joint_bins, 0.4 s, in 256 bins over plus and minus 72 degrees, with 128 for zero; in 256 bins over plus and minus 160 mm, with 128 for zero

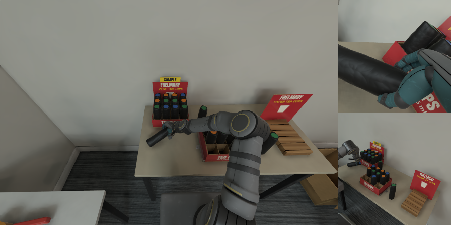R joints 29 56 44 105 6 -6 -43, 542 166 838, 5 23 -97, 87 48 15, 40, tips 12 13 104, 17 67 105, 4 64 105. Torso joints 568. Base. Camera 21 157 1542, 70 -2 -71, -2 -100 0

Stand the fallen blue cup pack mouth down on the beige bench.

103 110 108 130 132 127 125 81 128 128 128 128 128 128 128 128 128 128 128 128 128
